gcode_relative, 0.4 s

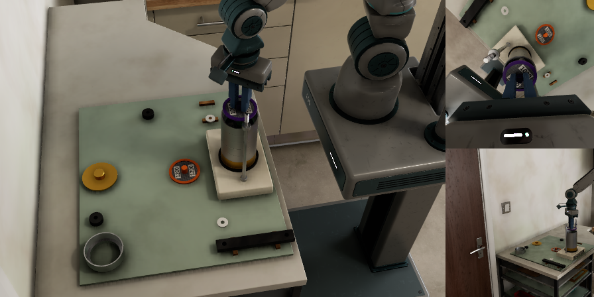R 382 78 216, 0 0 -100, 80 -60 0, 13. Base. Camera 580 893 1059, -13 -63 -76, -98 19 0

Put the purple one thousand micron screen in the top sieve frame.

G91 G1 X0.0 Y0.2 Z-29.0 A0.0 B0.0 C0.0 S0.0
